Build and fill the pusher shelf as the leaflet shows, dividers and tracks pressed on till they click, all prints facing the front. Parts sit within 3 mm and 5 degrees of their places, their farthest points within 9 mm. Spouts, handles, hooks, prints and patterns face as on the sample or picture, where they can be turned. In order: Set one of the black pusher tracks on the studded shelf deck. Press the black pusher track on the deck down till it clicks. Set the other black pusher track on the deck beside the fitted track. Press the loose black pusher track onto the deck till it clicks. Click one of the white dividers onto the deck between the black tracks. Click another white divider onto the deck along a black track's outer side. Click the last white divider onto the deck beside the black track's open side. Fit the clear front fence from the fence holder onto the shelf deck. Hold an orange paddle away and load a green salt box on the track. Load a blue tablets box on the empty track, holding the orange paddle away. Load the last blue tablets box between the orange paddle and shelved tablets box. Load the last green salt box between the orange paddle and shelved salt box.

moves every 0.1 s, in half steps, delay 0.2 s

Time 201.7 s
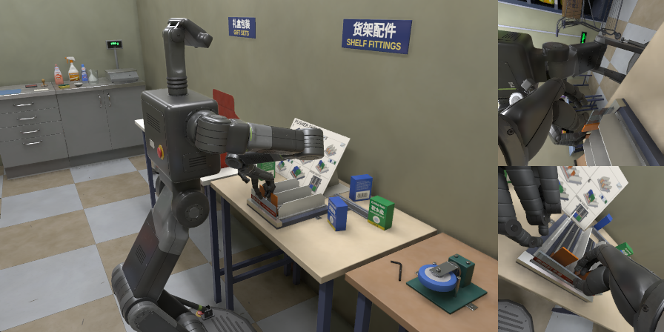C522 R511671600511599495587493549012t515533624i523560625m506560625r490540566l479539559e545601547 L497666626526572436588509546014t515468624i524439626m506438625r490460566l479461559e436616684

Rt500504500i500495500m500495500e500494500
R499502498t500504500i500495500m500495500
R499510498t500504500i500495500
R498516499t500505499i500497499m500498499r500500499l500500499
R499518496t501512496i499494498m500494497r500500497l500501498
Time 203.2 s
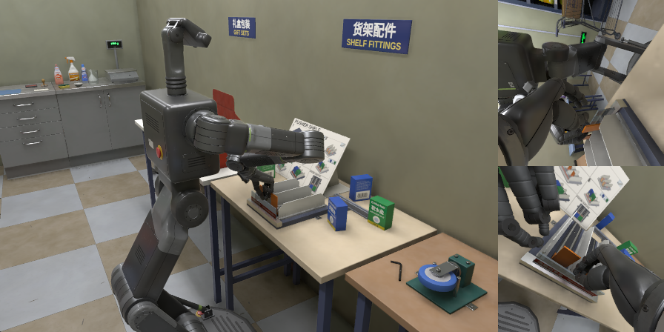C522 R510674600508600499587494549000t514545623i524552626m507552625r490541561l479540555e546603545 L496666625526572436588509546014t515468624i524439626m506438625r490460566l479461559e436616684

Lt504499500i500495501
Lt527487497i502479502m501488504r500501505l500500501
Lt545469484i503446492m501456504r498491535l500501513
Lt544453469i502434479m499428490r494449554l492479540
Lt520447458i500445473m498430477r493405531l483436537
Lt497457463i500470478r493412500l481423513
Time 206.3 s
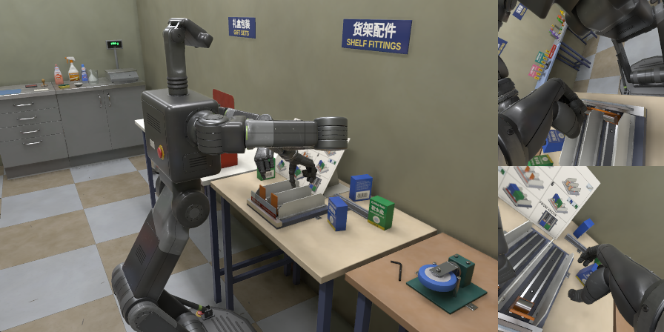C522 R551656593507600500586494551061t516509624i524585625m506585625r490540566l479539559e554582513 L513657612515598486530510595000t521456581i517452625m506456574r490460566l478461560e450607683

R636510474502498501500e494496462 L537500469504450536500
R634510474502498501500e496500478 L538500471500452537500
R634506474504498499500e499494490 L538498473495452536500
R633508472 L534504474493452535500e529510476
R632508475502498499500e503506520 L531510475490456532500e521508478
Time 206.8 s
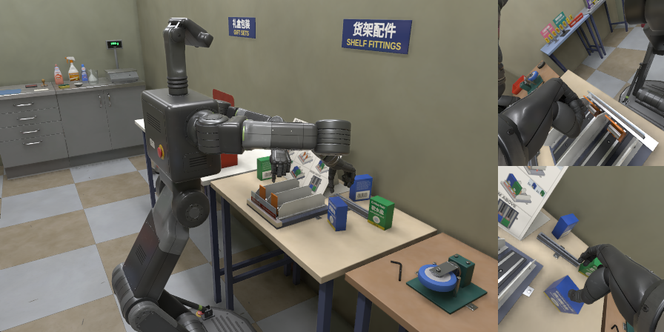C522 R586658586506600502584494553062t516508624i524585625m506585625r490540566l479539559e553581500 L522657604487599489484509598000t521456581i517452625m506456574r490460566l478461560e463604676

R619500480502496499500e506512529 L530514480488462526500
R595512483e504520530 L521534486491468521500
R568502490501498498500e503514526 L512532491493480512500
R549500491e502512522 L501528496497490505500
R529500494 L498520499
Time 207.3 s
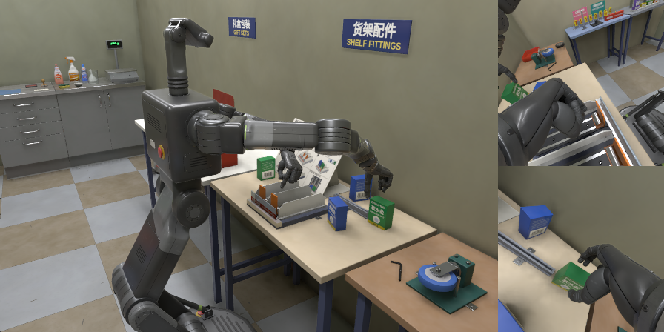C522 R617661580505600503583494555062t516508624i524585625m506585625r490540566l479539559e554582504 L529662598469591474450508586000t521456581i517452625m506456574r490460566l478461560e468608671

R512500497
R502498499
hold
hold
hold
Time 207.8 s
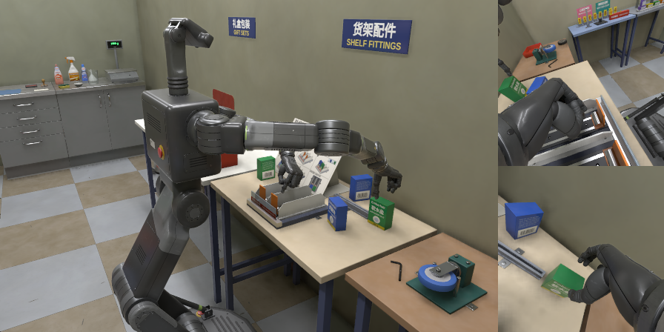C522 R623661579506600504583493555062t516508624i524585625m506585625r490540566l479539559e554583507 L530666598469591472448508585000t521456581i517452625m506456574r490460566l478461560e468610670

L496498501
R495498503
R493496504
R493496504
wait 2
R494512500 L491508498
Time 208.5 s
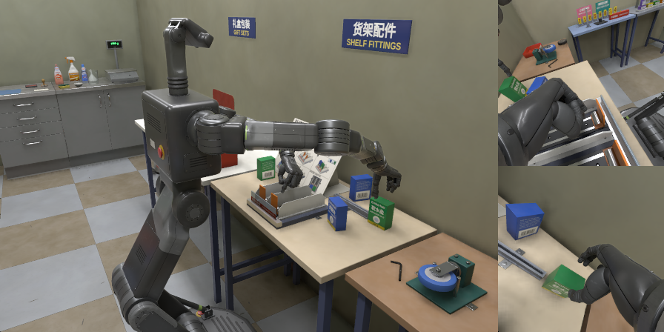C522 R622661580506600504583493555062t516508624i524585625m506585625r490540566l479539559e554583507 L529666598469591473448508585000t521456581i517452625m506456574r490460566l478461560e468610670

R494528500 L484518496
R494542500500502500500 L478532494
R496544499t499504500i500497500m500497500 L477540490
R496536499t499506500i500495500m500495500 L477540490
R496524499i500495500 L477532490
R498510501t500505500i500495500m500495500 L481522491
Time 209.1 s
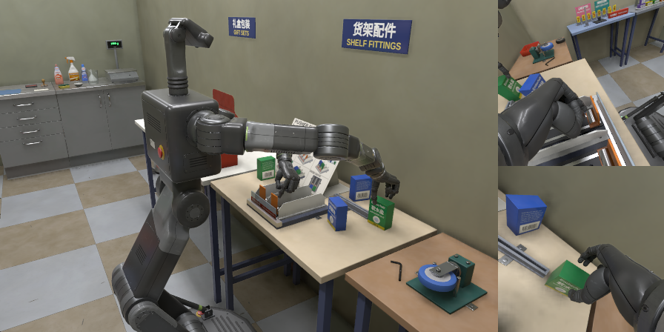C522 R621669580506600504583493555061t515509624i524584625m506585625r490540566l479539559e554588509 L526672596469591473448508585000t521456581i517452625m506456574r490460566l478461560e466614670

Rt500504500i500495500m500495500 L484518494
Rt500504500i500495500m500495500 L489518497
Rt500504500i500495500m500495500 L489520497
Rt500504500i500495500m500495500 L490520494
Rt500504500i500495500m500495500 L490516494
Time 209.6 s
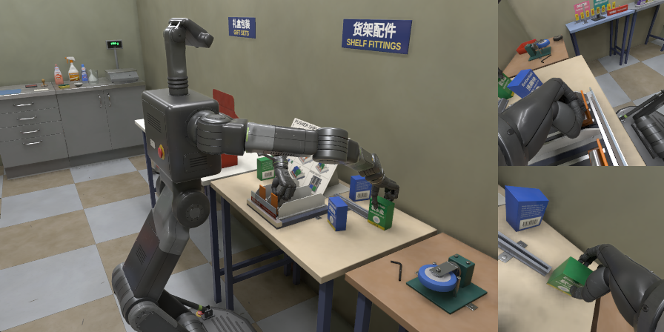C522 R622672580506600504584493555045t515517624i524576625m506577625r490540566l479539559e554590510 L523678595469591473448508585000t521456581i517452625m506456574r490460566l478461560e464618669

Ri500499500m500499500 L489518497
Rt501512498i499496499m500496499r500500498l500500498 L487516499
Rt502520495i499492498m500493497r500500497
Rt502522495i499490498m500491497l501500497 Li499496501
Rt502522495i499488498m500489497r500500497 Li499495502
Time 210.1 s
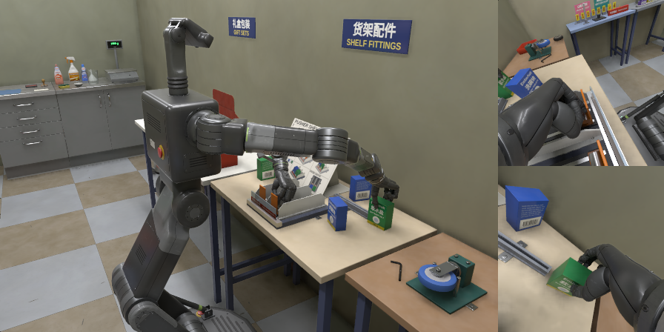C522 R622672579506600504584493555040t515519625i524573626m506574625r490540565l479539559e554590510 L523680594470591472448509585000t521456581i518455624m506456574r490460566l478461560e464619668

R496496501t501521495r500500497l501500498 Li499496501
Rl500500498 L488516501i499495502
R496488501r500500497l500500498 L500516508
R496476501 L514518515e513502486
R498456501r499501497l500501498 L536518527e521502480
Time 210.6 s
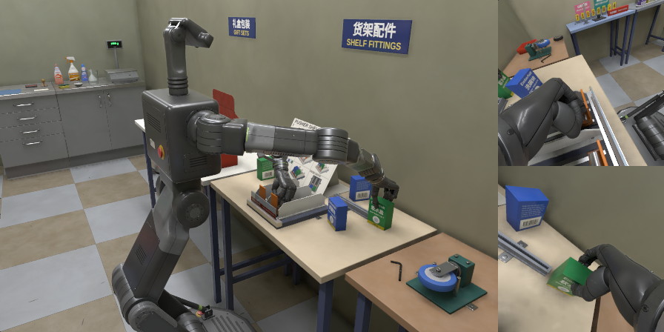C522 R621672579506600504584493555037t515520624i524572626m507573625r491540561l479539555e554590510 L523680594470591472448509585000t521456581i518454624m506456574r490460566l478461560e464619669

R499440502e501462487 L552518540e528502474
R491420505e500448477 L560518544i498492502e531504469
R475402509r500501499l500501498e496438468 L562518545e532502464
R446400515e493438458 L560520546i498493502e535502460
R416408521501502502500e489442458 L558520545i498492503e536500457
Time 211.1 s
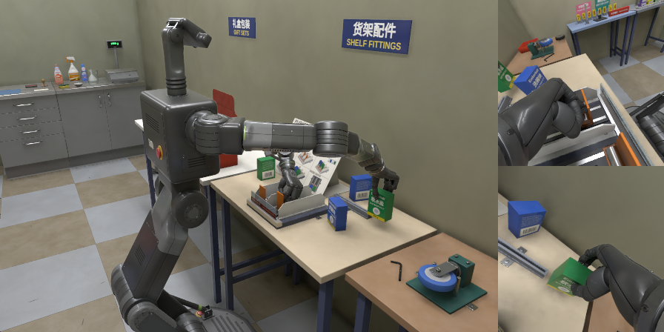C522 R620660579506600504584493554037t515520624i524572626m507573625r490541558l479540553e554583507 L531680598468590471449509585000t521456581i518456623m506456574r490460566l478461560e469618664

R395428524r500501499e488452464 L546520539i497490504e533498460
R385446527 L534520532
R378458531499502502500 L521520523i498491503
R376466531499504502500 Li497489503
R373468530e496474509 Li497488503
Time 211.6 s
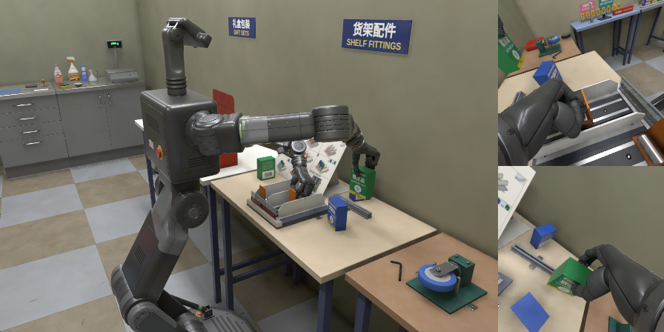C522 R599640583506600504584493554037t515520624i524572626m507573625r490542556l478541551e551570497 L544680605468590471449509585000t521456581i518456623m506456574r490460566l478461560e477617655

R375468530500502500500e497470521 Li497489503
R373468530499502502500e500472531
R376470531499504502500e502472545 Li497486503
R374474532e502470560 Li497485504
R376480531499502502500e499470573
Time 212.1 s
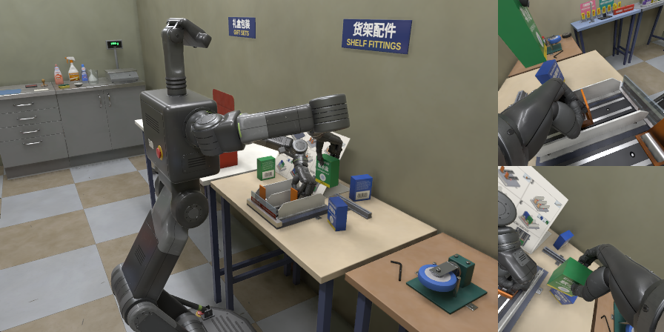C522 R567631590507600504586492551037t515520624i524572626m507573625r490542556l478541551e551563499 L544680606468590472449509585000t521457581i518456623m506456574r490460566l478461560e478617654

R384496529499502502500e500480583 Li497487503
R397518526e499494587 L503520512i497486503
R425542520e501512579
R452560513 Li496486503
R479570506501502502500 Li496485503
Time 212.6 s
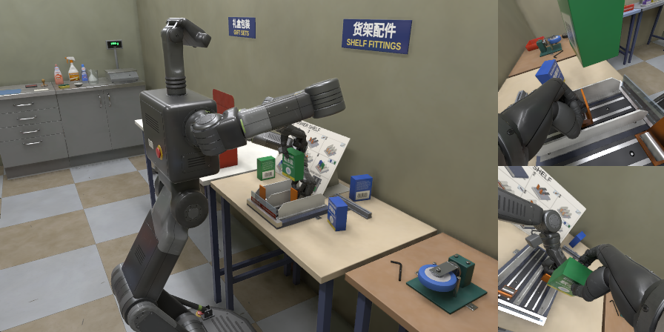C522 R536628597506600504587493549037t515520624i524572626m507573625r490542556l478541551e551557518 L544680606468590472449509585000t521457581i518455624m506456574r490460566l478461560e478617654

R494574502
R502558501
R502538501 Li496485504
R505516503 Li496484504
hold
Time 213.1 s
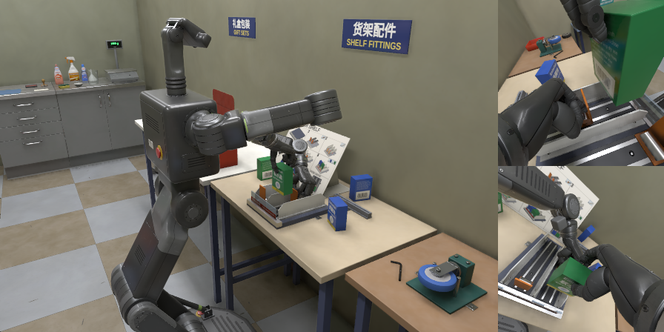C522 R529644598506600504587493548037t515520624i524572626m507573625r490542556l478541551e552568528 L544680606468590471449509585000t521457581i518455624m506456574r490460566l478461560e478617654

Rt503521495r500501499l500501500 Li496483504
hold
R502500501 Li496483504
hold
hold
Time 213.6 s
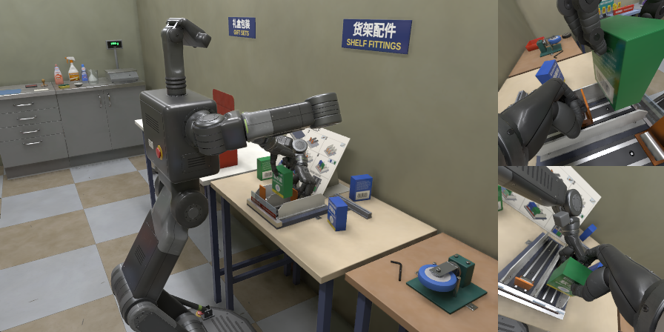C522 R529646598506600504587493548037t516520624i524572626m507573625r490543556l478542551e552570529 L544679606468590471449509585000t521456581i517454624m506456574r490460566l478461560e478617654

hold
Li496483503
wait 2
Li496482503
hold
R509500502e497492503
R513502501 Li495481503
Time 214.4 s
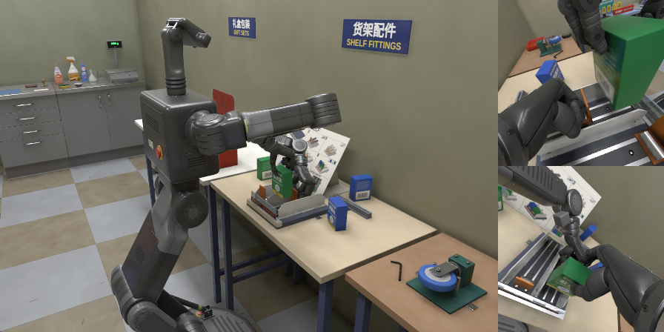C522 R528646598506600504587493548037t516520624i524572626m507573625r490543556l478542551e552570529 L544679606468590471449509585000t521456581i517453624m506456574r490460566l478461560e478617654

R513502501
Rt501521495
hold
Li495480504
hold
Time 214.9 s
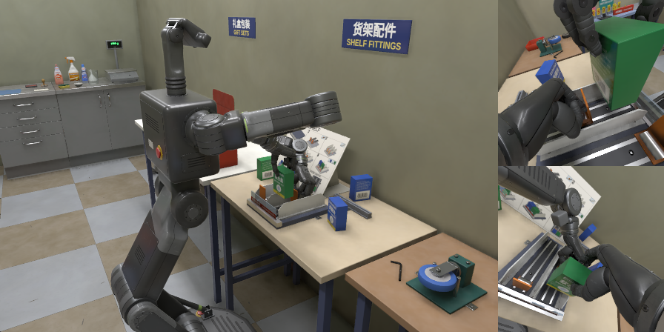C522 R530646598506600504587493548037t516520624i524572626m507573625r490543556l478542551e552569528 L544679606468590472449509585000t521456581i517453624m506456574r490460566l478461560e478617654

R502504501
R503514503498498499500
R503530503 Li495481504
R503552503 Li495480503
R504566501e501542518
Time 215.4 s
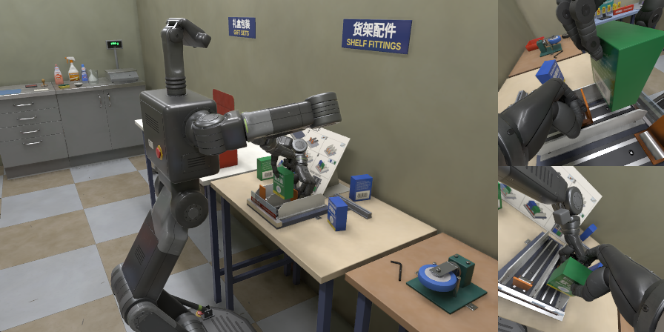C522 R530648598506600503587493549037t515520624i524572626m507573625r490543556l478542551e552569529 L544679606468590472449509585000t521456581i517453624m506456574r490460566l478461560e478617654

R504566501
R504554501
R504540499 L506522507502498499500
R504522501 L506522507
R504508501
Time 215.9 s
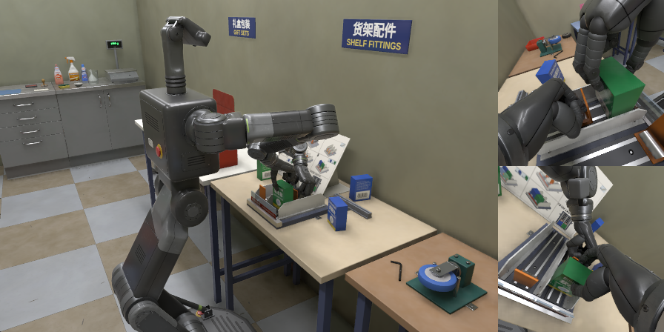C522 R529663598506600503587493549037t515520624i524572626m507573625r490543556l478542551e552579533 L544679606468590471449509585000t521456581i517453624m506456574r490460566l478461560e478616654

hold
hold
R504502501t500514497i500492498m499493498
R504504501t500503500i500498500m500498500
Rt500499500i500501500m500501500 Li495480503
Rt500499500i500502500m500502500
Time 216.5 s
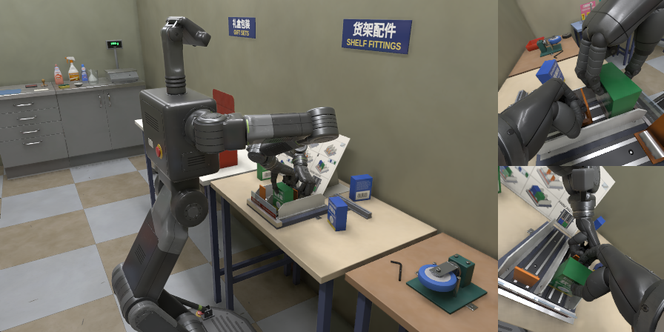C522 R530665598506600503587493549038t515520624i524572625m506573625r490543556l478542551e552582533 L544679606468590471449509585000t521456581i517453624m506456574r490460566l478461560e478617653

Rt500499500i500502500m500502500
Rt500498500i500502500m500502500
Rt500494500i500507500m500506500r500499502l500499501
R504500501t500494500m500506500r500498506l501497503
R504488501t500496500r500499504l500498504
R506472500t500499500i500501500r500497504l500500505
R510452499500502500500t500496500i500504500m500504500r500499505l500499504e501460489 Li495479504e501506496
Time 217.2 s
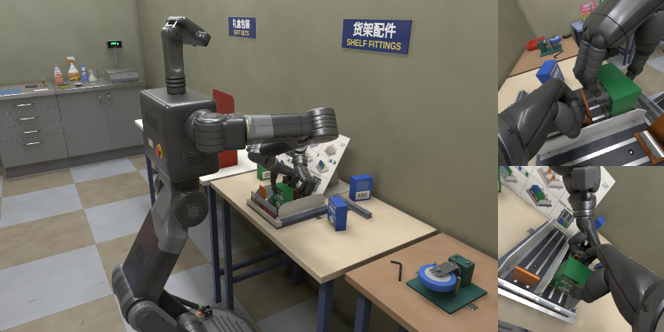C522 R530665598506600503587493549052t515513624i524580626m507580626r490542558l478541552e552582533 L544679607468590471449509585000t521456581i517452624m506456574r490460566l478461560e478617653

R517440495l501499504e501448481
R534442489500506500500r500501503
R553458482500510500500r500500502 L503522505
R578480473500516500500l500500501 L494522500i495478504
R596498466501518502500 L481522493
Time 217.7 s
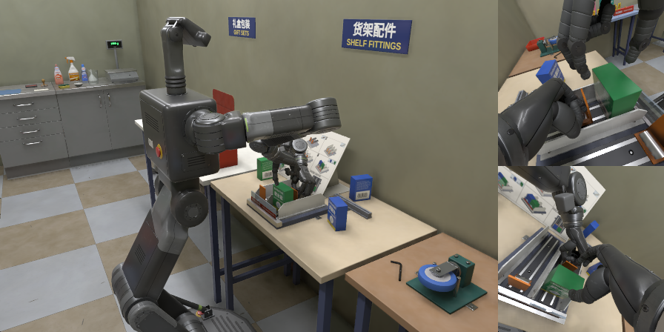C522 R532654597507600503588493548061t515509624i524585626m507585626r490540565l479539559e553573529 L544679606468590471449509585000t521456581i517452624m506456574r490460566l478461560e478616654

R613516459501522502500e502502431 L472522487
R621526457500522500500e500506440 L466522482i495478503
R620532455500524500500e499514451 L462522481
R615530457500522500500e499514459 L462522481i495479503
R598530463500518500500 L466522480i495482503
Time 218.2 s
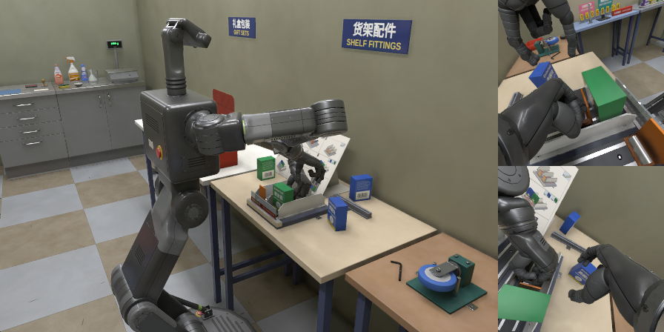C522 R556654588507600502594493532062t515508624i524585626m507585626r490540566l478539559e554572513 L538679603468590471449509585000t521456581i517452624m506456574r490460566l478461560e473618660

R581522472499516498500 L469522486
R554518479500512500500 L478520489
R534508489 L487518497i495481503
R517504495500502500500 L491518498
L494516500i495481503
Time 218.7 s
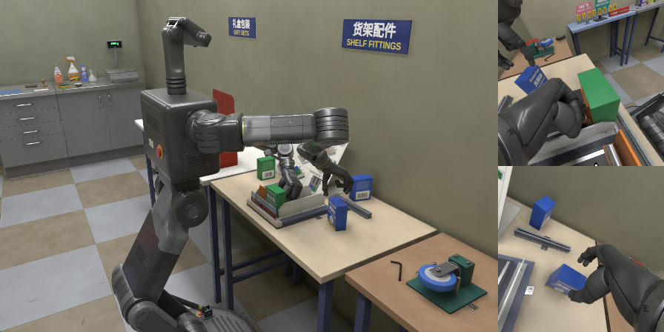C522 R579660580507600501598493517062t515508624i524585626m507585626r490540566l478539559e554575506 L529679598468590471448509585000t521456581i517453624m506456574r490460566l478461560e468618665

L494516500
L493512498
L493502498
L495488497
L504468499
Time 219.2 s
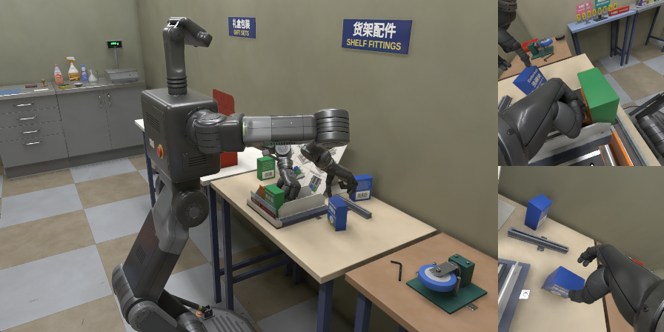C522 R581661579507600501598493516062t515508624i524585626m507585626r490540566l478539559e554576505 L528679598469591471448509585000t521456581i517451625m506456574r490460566l478461560e466618666

L514448505
L522428513i499500500e517460510
L523416517i501509498
R498498501 L511412518i502512497
L493418521i502511497
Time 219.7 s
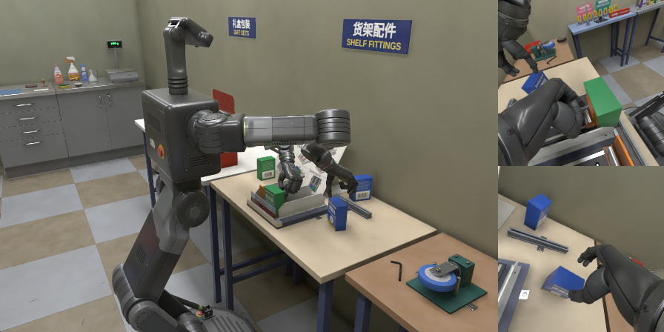C522 R581661579507600501598493516062t515508624i524585626m507585626r490540566l478539559e553576505 L530670599469591472448508585000t521456581i515439628m506456574r490460566l478461560e468613668

L473440532i501508498
L460468544i501504499e461478540
L448498560i500501500
L442522568
L449544557
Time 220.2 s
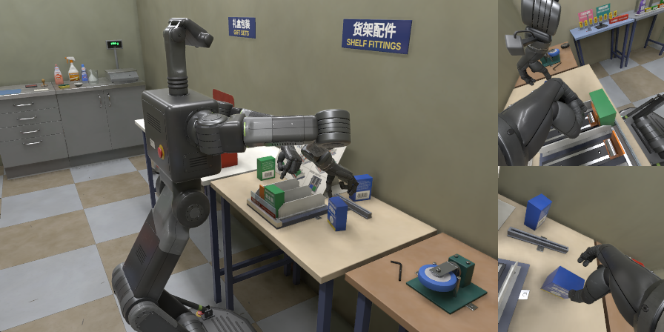C522 R581661579506600501598493516062t515508624i524585626m507585626r490540566l478539559e553576505 L528654606469591472448508585000t521456581i517453624m506456574r490460566l478461560e464604675

L466552536
L484546517
L493534506
L498518501
hold
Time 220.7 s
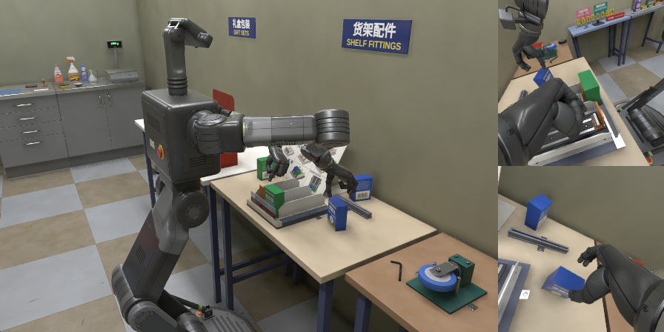C522 R581661579507600501598493516062t515508624i524585626m507585626r490540566l478539559e553576505 L518663618469591472448508585000t521456581i517452624m506456574r490460566l478461560e452609681

hold
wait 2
R498498499
R495496497
R491496498
hold
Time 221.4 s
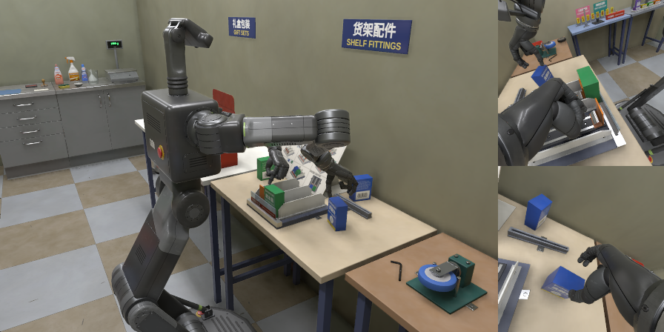C522 R581661579507600501598493516062t515508624i524585626m507585626r490540566l478539559e553576505 L518666618469591472448508585000t521456581i517452624m506456574r490460566l478461560e452610681

hold
hold
R496512499499498498500 L493508498
R491528498499494498500 L486518493
R491542496500494500500e501540496 L479532491e492510500
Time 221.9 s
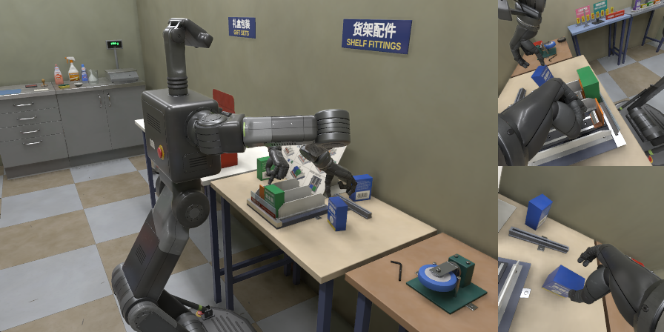C522 R580660579507600501598493516062t515508624i524585626m507585626r490540566l478539559e553576505 L518666618469591472448508585000t521456581i517452624m506456574r490460566l478461560e452610681

R495546497t500503500i500498500m500497500 L476540488e491512498
R498538499t500505500i500496500m500495500 L476540488
R500524500i500496500m500495500 L480532489
R498512501t500504500i500495500m500495500 L483524492
Rt500504500i500495500m500495500 L486518493
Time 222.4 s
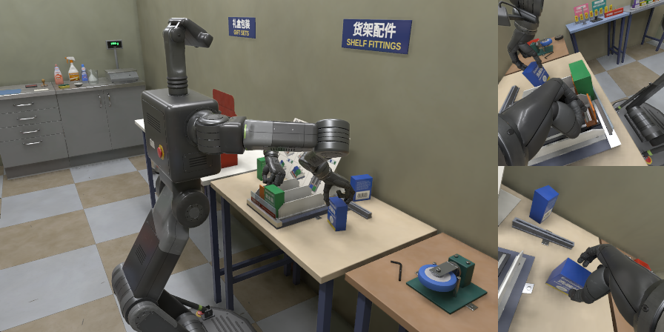C522 R579670579507600501598493519057t515511624i524583626m507582626r490540566l478539559e554583505 L514674616469591472448508585000t521456581i517452624m506456574r490460566l478461560e450613680

Rt500504500i500495500m500495500 L488516495
Rt500504500i500494500m500494500 L490520494
R498498499t500504500i500494500m500494500 L490520494
Rt500504500i500494500m500500499 L490518494i500499500
Rt500499500i500497500
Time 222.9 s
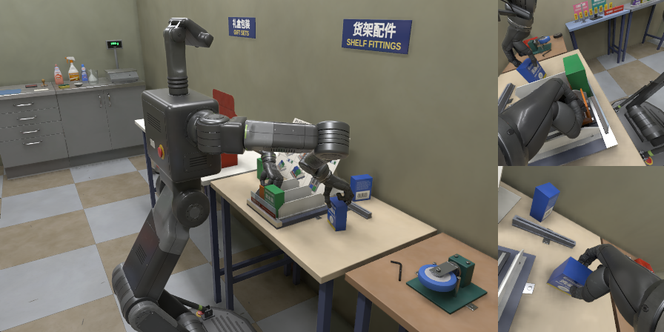C522 R580672579507600501598493519044t515517625i524575626m507575626r490540566l478539559e554584505 L512679615469591472448508585000t521456581i517452624m506456574r490460566l478461560e449616680

Rt500508499i499496499m500495499r500501499l500500499
Rt501516497i499492498m499490498r500500497l501500497 Li500497501
Rt502523495i498489497m499488497
Rr500500497l501501497
R498492499t502523495i499488498m500489497r500500497l501501497 L494514502i499496501
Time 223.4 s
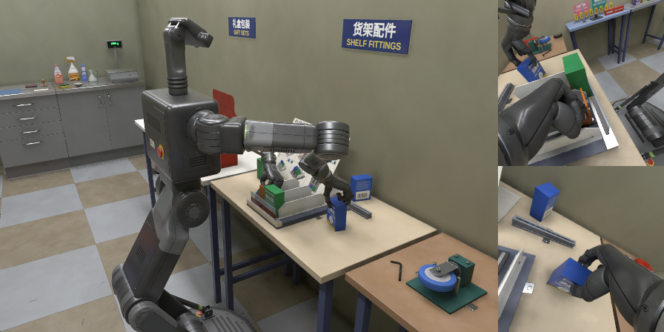C522 R580672579507600501598493519039t515518624i524571626m506572625r490540565l479539558e554584505 L512680614470591472448509585000t521457581i518455623m506456574r490460566l478461560e449616679

R498482499 L506514509
R496462501r499500497l500500498 L521514517i498493502
R495444505 L541514530i498491503
R483424515500498500500t501523495r500501497l500500498e497460490 L556516539
R462410527500494500500e498450499 L560516540i498494502
